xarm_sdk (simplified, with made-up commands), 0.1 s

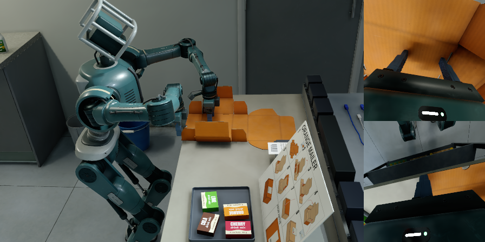R 319 -61 46, 1 0 -100, 3 100 0, 0. L 448 100 15, 1 0 -100, 3 100 0, 80. Base. Camera 596 -1465 1001, -15 83 -53, 99 13 -9
right.set_servo_cartesian([319.1, -60.7, 45.7, 179.9, 0.5, 178.5])
right.set_gripper_position(0)
left.set_servo_cartesian([447.6, 99.9, 14.7, -180.0, 0.6, 178.3])
left.set_gripper_position(620)
base.move(0.0, 0.0, 0.0)

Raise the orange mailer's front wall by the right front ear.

right.set_servo_cartesian([332.4, -62.3, 60.4, 179.9, 0.5, 178.5])
right.set_gripper_position(6)
left.set_servo_cartesian([447.7, 99.9, -5.3, -179.5, 0.2, 178.3])
left.set_gripper_position(619)
base.move(0.1, 0.0, 0.0)
